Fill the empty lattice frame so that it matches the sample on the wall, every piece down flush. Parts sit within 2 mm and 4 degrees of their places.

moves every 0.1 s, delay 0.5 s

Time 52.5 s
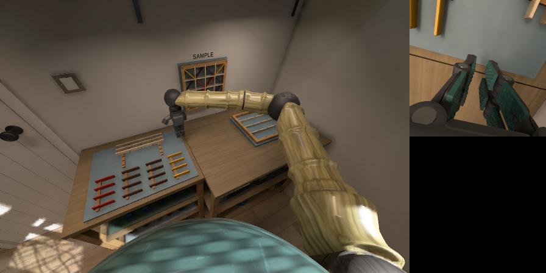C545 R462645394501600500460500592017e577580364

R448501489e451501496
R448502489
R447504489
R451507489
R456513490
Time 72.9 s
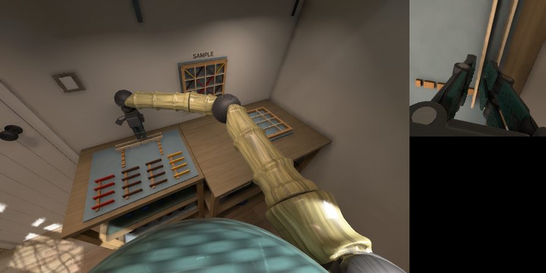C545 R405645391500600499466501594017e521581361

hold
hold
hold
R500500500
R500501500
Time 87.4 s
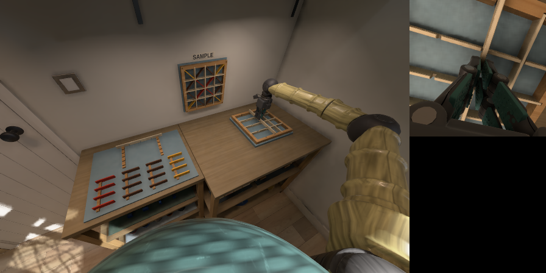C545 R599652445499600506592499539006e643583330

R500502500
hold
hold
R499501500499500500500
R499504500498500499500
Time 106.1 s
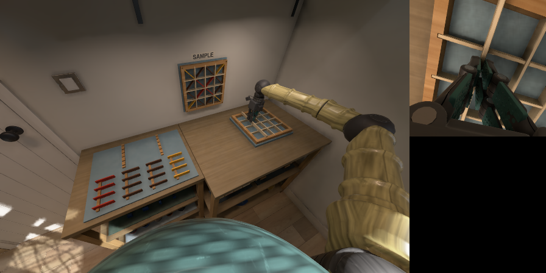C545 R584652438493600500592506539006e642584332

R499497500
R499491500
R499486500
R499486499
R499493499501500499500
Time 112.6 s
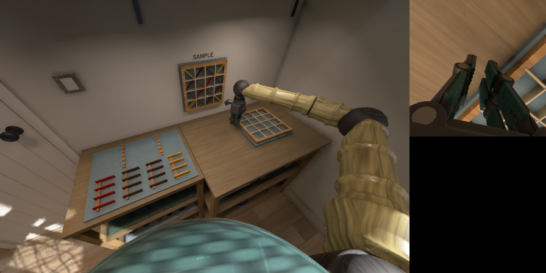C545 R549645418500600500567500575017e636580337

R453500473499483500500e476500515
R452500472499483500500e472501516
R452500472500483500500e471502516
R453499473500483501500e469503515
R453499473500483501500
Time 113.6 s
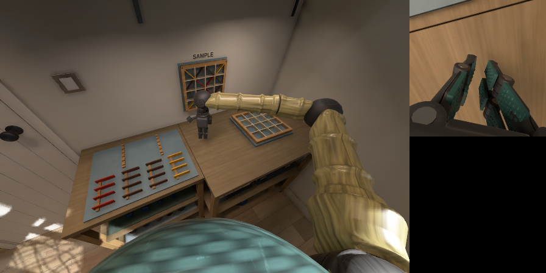C545 R497645389500600499507501600017e611581353

R461512477500485500500e465515508
R471516483500490501500e473518505
R486518491500495501500
R496513497
hold
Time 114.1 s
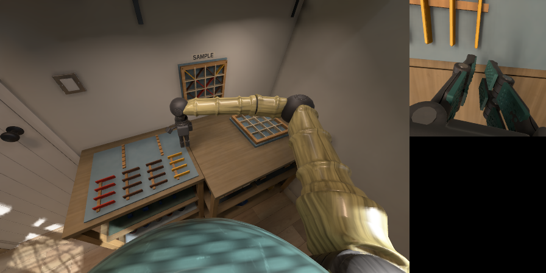C545 R471646375500600499474501597017e590581361

R500500500500500500500
hold
hold
R499505500
R499510500
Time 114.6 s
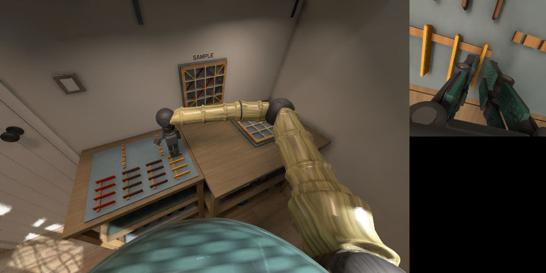C545 R458654367500600499459501591017e578587363

R499512500
R500510501
R500507500
hold
hold
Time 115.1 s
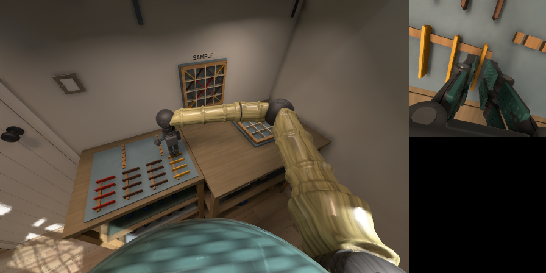C545 R458656367500600499459501591017e578587363

R500500500500500500483
hold
hold
hold
hold
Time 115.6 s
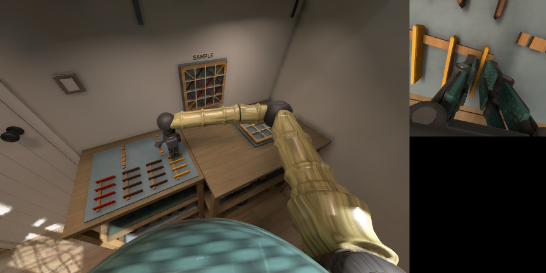C545 R458660367500600499459501591017e577589363

hold
R500496500
R500491500
R500482500
R503474502500501500500e504488500
R515470511500503500500e516488497
R528473521499506500500
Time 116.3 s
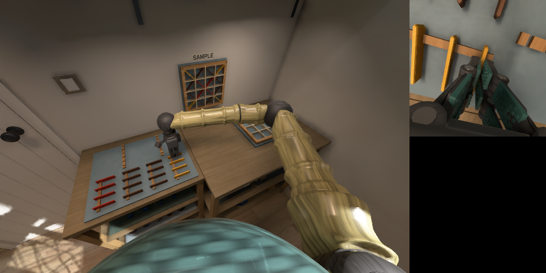C545 R458660367500600499459501591006e577589363

R537480529499508500500
R541490531499508500500
R543493533500509500500e535498490
R543497533500509499500e533501490
R543499532500509499500e530500489
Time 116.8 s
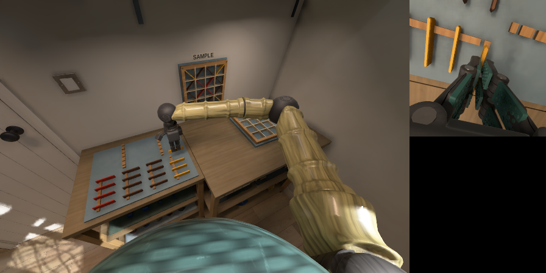C545 R463648371500600499462501592006e581585363

R543499533500509499500e529498489
R543501533500509500500e527500489
R543500533500509500500e525500489
R543500533500509499500e523500489
R543500533500509499500e520500490
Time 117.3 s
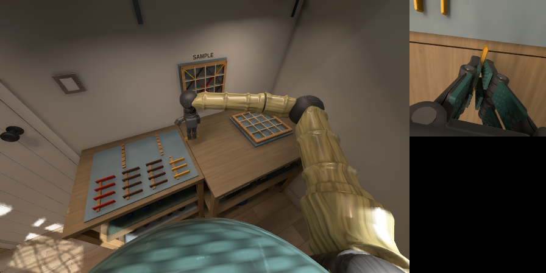C545 R485642388499600498477502597006e599581357

R543500532500509500500e519500490
R543499532500510500500e517499491
R543500533500509500500e514500492
R542500533500509499500e512500493
R543500533500509499500e510500494
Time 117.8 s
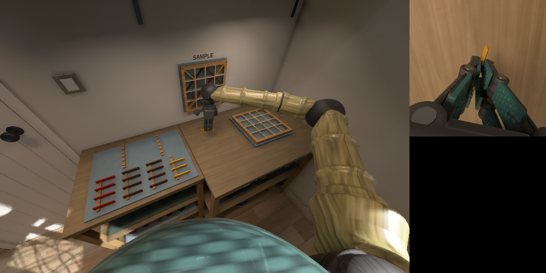C545 R509643406499600497495503600006e614581351

R543499532500509500500e508501495
R543499532500509500500
R543500533500509499500
R542502533500509499500
R541504532501509500500
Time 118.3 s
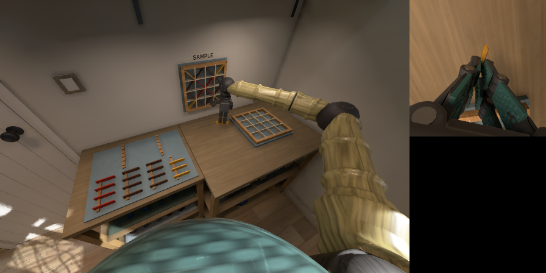C545 R534643424498600496513504599006e623581346

R539507530501509500500
R534510526501507499500
R520514516501504499500
R507514506
R500508501
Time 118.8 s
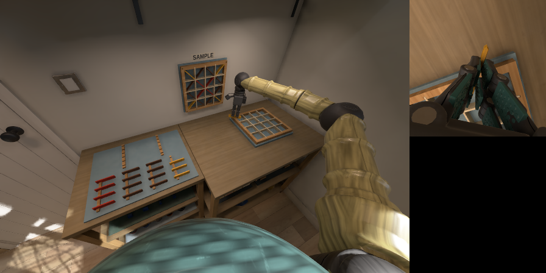C545 R557643442497600495529506596006e625581345

R498502500500500500500
hold
hold
hold
hold
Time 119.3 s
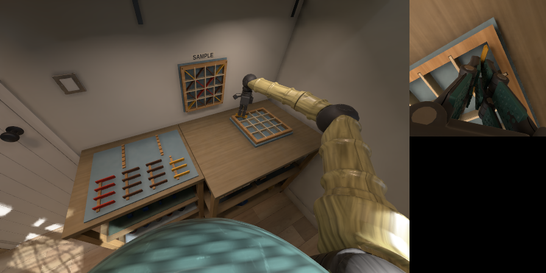C545 R570650451497600496538505593006e623583346

hold
hold
R499499500
Re499504501
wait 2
R499501499
R499502498
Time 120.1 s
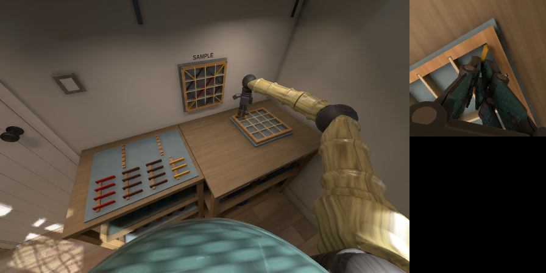C545 R570650451497600496538505593006e623583346

R499503499
R499503500
R499504500
R500504499
R500505499
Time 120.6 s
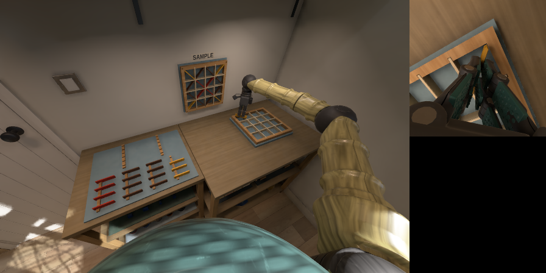C545 R569651451497600496538505593006e623585346

R499507500
R499509500
R499508499
R499506499
R499504499
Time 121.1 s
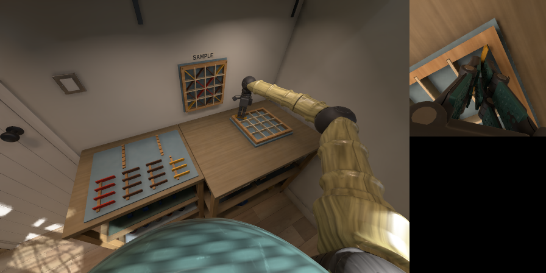C545 R569653451497600496538505593006e623585346

hold
hold
hold
R499500500500500500510
R499500500500500500504
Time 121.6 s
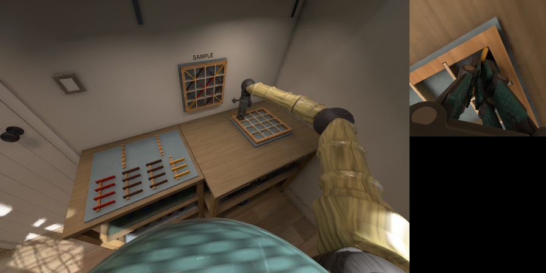C545 R569657451497600496538505593006e623587346

R499498499
R499492499
R499483499
R494476495500499500500
R487476488500497500500
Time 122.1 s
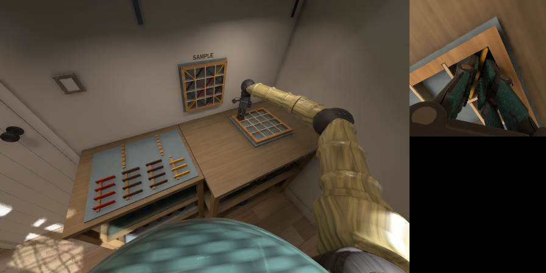C545 R569657451497600496538505592015e623587346

R475482478500494500500
R466488470500493500507
R461492466500492500500e506498496
R460495464500491500500e503502498
R459498463500491500500
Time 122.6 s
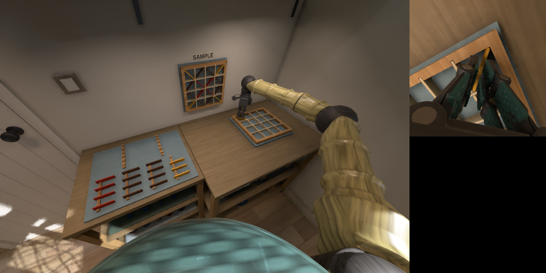C545 R567650449497600496536505593010e624584346

R459499464500491500500
R459500464499491500500
R459500464499491500500
R459500464500491500500e492501505
R459500463500491500500e490504506
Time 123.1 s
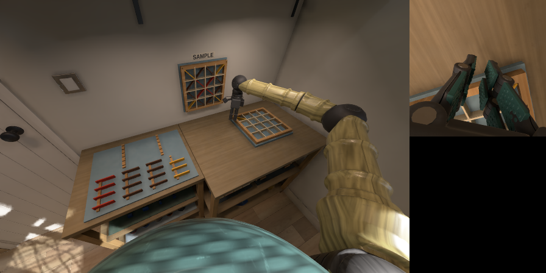C545 R548645432498600497522503597017e627582343

R459500464500491500500
R459500464500492501500
R459500464499491501500
R460500464499491500500e481501510
R459500464500491500500e479501511
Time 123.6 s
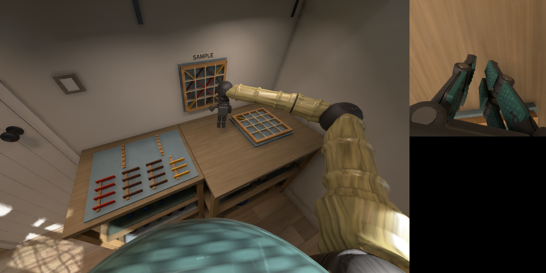C545 R526644413499600497506503600017e625580345

R460500464500492500500e478501511
R460499464500491500500e474500512
R459500464500491500500e473502512
R459501464500491501500e470503512
R460502464500491501500e469501512
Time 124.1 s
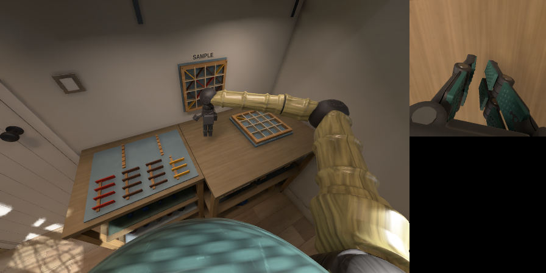C545 R504644393500600498489502599017e616580350

R461503465500492500500e466503511
R461505465500492500500
R464511468500492501500
R470516473500493501500
R483517484
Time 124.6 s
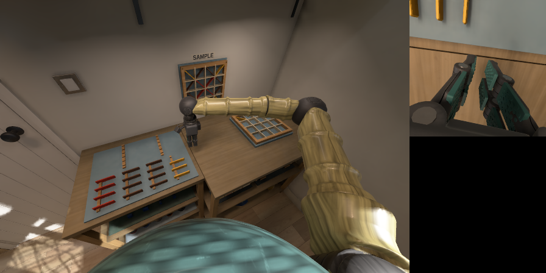C545 R482645374500600499472501596017e602581356

R494516494500499500500
R499509500
Re500505500
R500500500
hold
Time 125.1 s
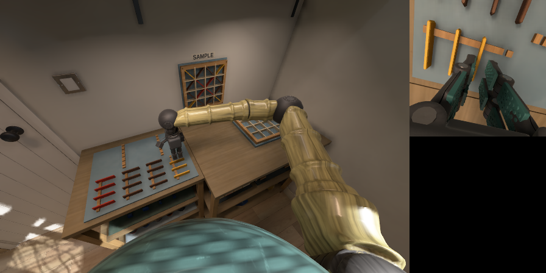C545 R463650358500600499459501591017e584583362

hold
hold
R500501500
hold
hold
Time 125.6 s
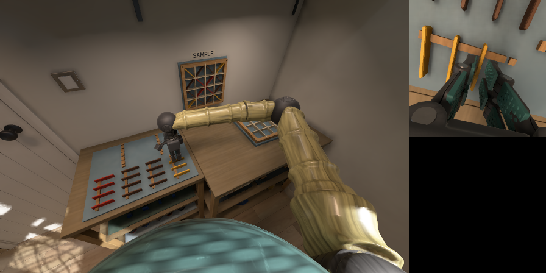C545 R463652357500600499459501591017e582585362

hold
R500505500
R500511500
R500512500
R500510500
R500507499
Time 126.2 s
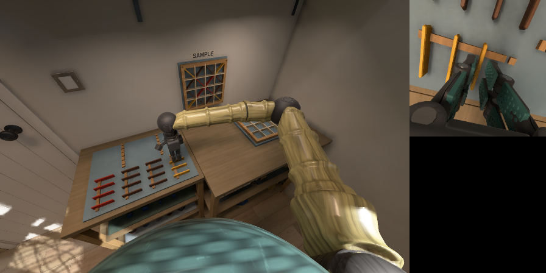C545 R463652357500600499459501591017e582585362

hold
hold
R500500500500500500483
hold
hold
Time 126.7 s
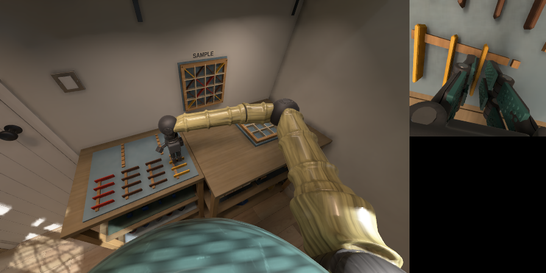C545 R463657357500600499459501591017e582587362

hold
hold
hold
R499496500
R500490500
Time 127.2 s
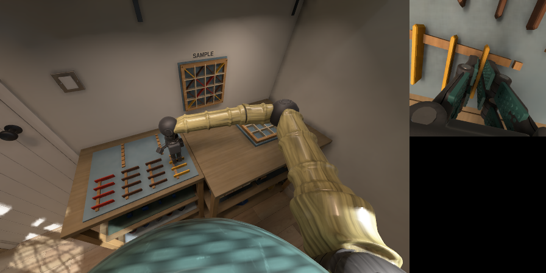C545 R463658357500600499459501591006e582587362

R500482500
R503475502e505489499
R514473510500498500500e516488497
R526474520500496500500e527487494
R536481526499495500500
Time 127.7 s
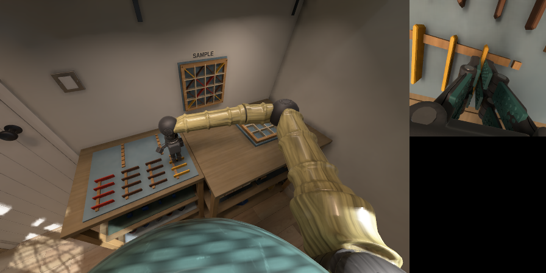C545 R463657357500600499459501591006e582587362

R539486531499495500500
R540495531500494499500
R541497531500494499500e535498487
R542498531500494499500e535501486
R543500532500494499500e532503486
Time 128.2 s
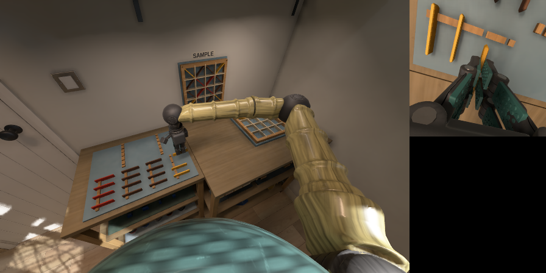C545 R471644363500600499455501589006e589581361

R542500532500494499500
R541500532500494499500
R541500531500494500500
R542499531500494500500e523502487
R542499531500494499500
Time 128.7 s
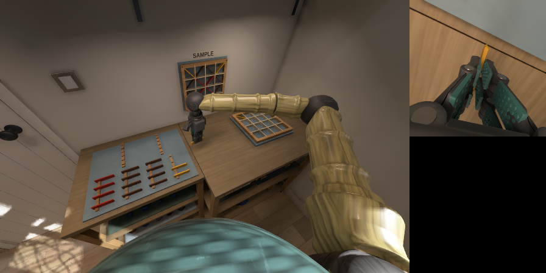C545 R494641380500600498446502584006e608578354

R542500532500494499500
R541501532500494499500
R541499531501495500500e516501489
R542499531501495500500e513503491
R542499531500494499500e511502492
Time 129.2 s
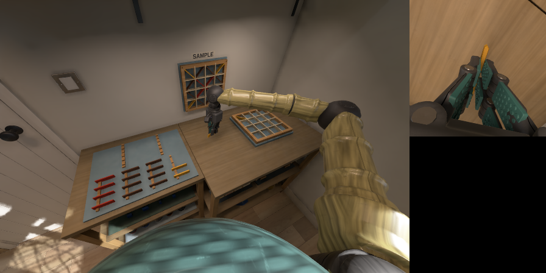C545 R517642397500600497436502577006e623580346

R541499532500494499500
R540500531500494499500
R541499531501494499500
R541500531501494499500
R541500531500494499500e501502499
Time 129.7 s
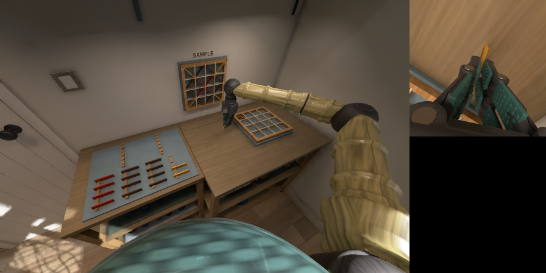C545 R540641414501600497428503570006e631579340

R541500531500494499500e498503502
R541500531500494499500e497502502
R541500531501494499500
R541500531501494499500
R540499532501494499500
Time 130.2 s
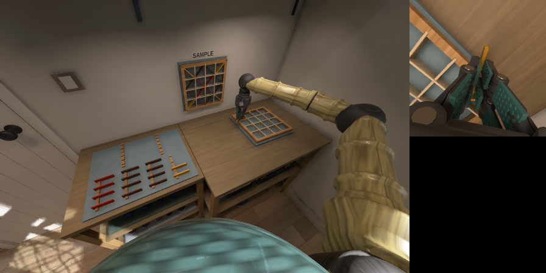C545 R563641432502600497421503561006e634578338

R540499532501494499500
R541500532500494499500
R540502531500494498500
R539504531501494498500
R536507529501495499500
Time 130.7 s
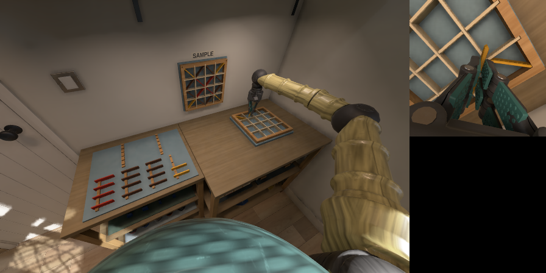C545 R587641449502600496414504551006e632579340

R530510524501496499500
R517514515501497498500
R506514506
R500508501
hold
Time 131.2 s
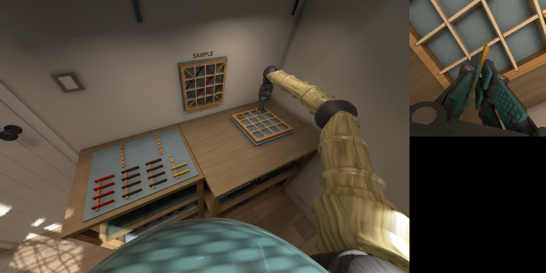C545 R609643466503600496409504541006e621580347

hold
hold
R499500500
hold
R499501499
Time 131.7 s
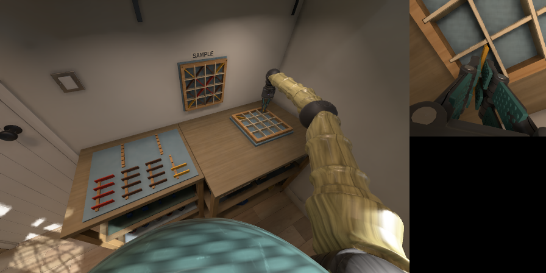C545 R617649471504600497408505538006e610583353

R498503499501500501500
R499504499
R499504499
R499504500
R499504500
R499505500
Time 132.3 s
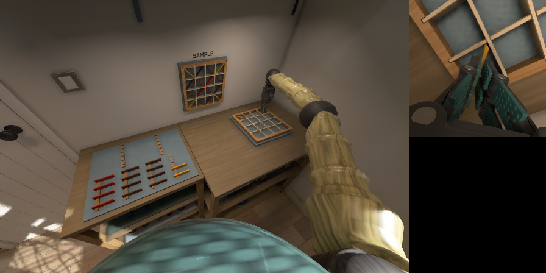C545 R616649471504600497408505538006e610584353

R500507500
R500507500
R499506499
R499505499
R500504500
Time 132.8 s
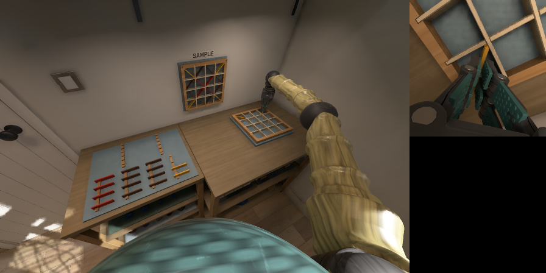C545 R616652471503600498408504538006e611585352

R500502500
hold
hold
R500501499500500500510
R500501499500500500504
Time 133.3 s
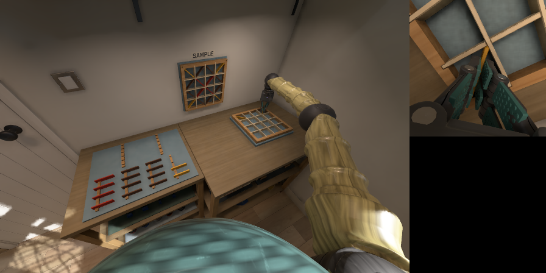C545 R616656471503600498408504538006e611587352

R500496500
R500487500
R495479497
R490475491500501500500
R480478483500503500500e528490485
R468485473500505500500e536493480
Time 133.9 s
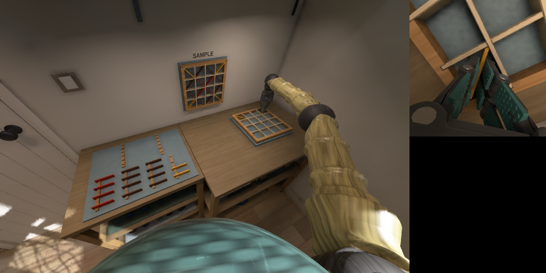C545 R616656471503600498408503538014e611587353

R460490467500506501507e535494479
R458494464500506501500e530497482
R457497464499506501500
R457500464499506501500
R457500464499507501500
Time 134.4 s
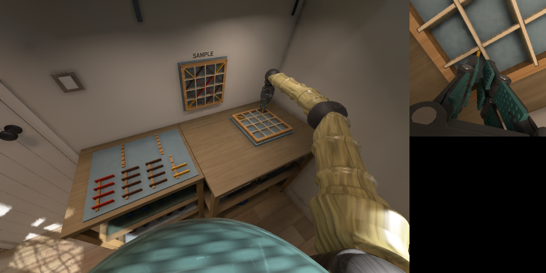C545 R612647467503600498408504540010e618582349

R457500464499507501500
R457499464500506501500
R457500464500506501500e507503495
R457500465499506502500e503505497
R457501465499506502500
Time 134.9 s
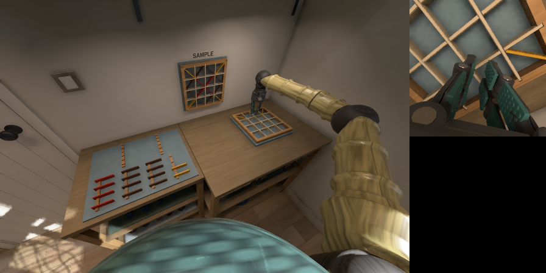C545 R590644449503600498413504550017e633580339

R457500464499506501500
R457499464499507500500
R456500464499507501500
R456501464500506501500e494503505
R457500464500506501500e491503507
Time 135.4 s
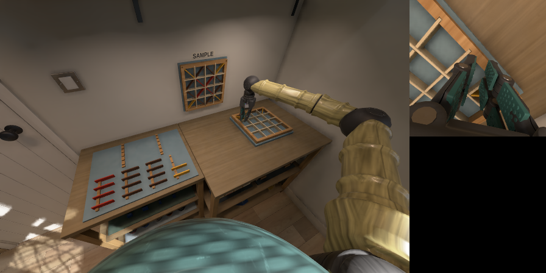C545 R569644431503600499419503559017e638580335

R457500464499506501500e489503509
R456500464499506501500
R457500464499506500500
R457500465500506500500
R457500465500506501500e481502513
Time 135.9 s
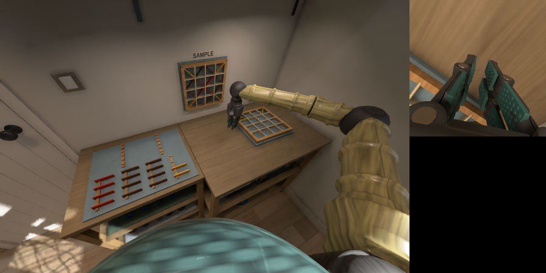C545 R544644410501600499428502569017e637579336

R457500464500506501500e479505514
R458500464499506500500
R458500465499506500500
R458500465500506501500
R458500464500506501500e469503516
